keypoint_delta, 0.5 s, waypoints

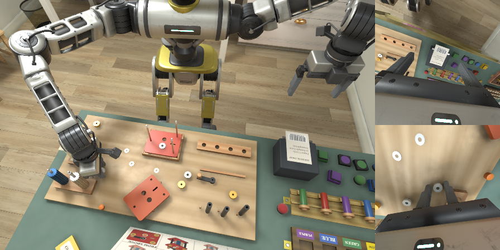R -288 707 273, 0 100 0, 20 0 -98, 32. L 347 471 407, 0 100 0, 100 0 -6, 110. Base. Camera 742, 0 84 54, 100 0 0

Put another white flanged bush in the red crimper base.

R500500500504500479496500522 L500500500 B500500500
